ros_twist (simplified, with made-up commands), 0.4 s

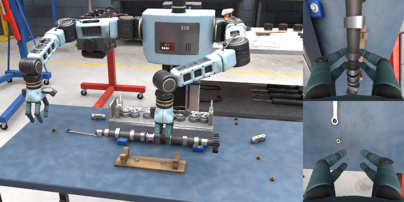R 429 -539 901, 0 0 -100, 100 7 0, 32, tips 18 -24 131, 19 24 131, -19 24 131, -19 -24 131. L 536 4 910, 0 -1 -100, 100 -1 0, 26, tips 19 19 130, 19 -23 131, -19 -20 131, -19 24 131. Base. Camera 1534 145 1516, -90 -17 -41, -18 98 -1

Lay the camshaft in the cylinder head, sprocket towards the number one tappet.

right_twist: {linear: {x: 0.000, y: 0.000, z: 0.000}, angular: {x: 0.00, y: 0.00, z: 0.00}}
right_gripper: {position: 0.032}
right_thumb: {thumb_x: 0.000, thumb_y: 0.000, thumb_z: 0.000}
right_index: {index_x: 0.000, index_y: 0.000, index_z: 0.000}
right_middle: {middle_x: 0.000, middle_y: 0.000, middle_z: 0.000}
right_ring: {ring_x: 0.000, ring_y: 0.000, ring_z: 0.000}
left_twist: {linear: {x: -0.103, y: 0.010, z: 0.123}, angular: {x: 0.00, y: 0.00, z: 0.00}}
left_gripper: {position: 0.011}
left_thumb: {thumb_x: 0.000, thumb_y: 0.000, thumb_z: 0.000}
left_index: {index_x: 0.000, index_y: 0.000, index_z: 0.000}
left_middle: {middle_x: 0.000, middle_y: 0.000, middle_z: 0.000}
left_ring: {ring_x: 0.000, ring_y: 0.000, ring_z: 0.000}
cmd_vel: {linear: {x: 0.000, y: 0.000}, angular: {z: 0.000}}
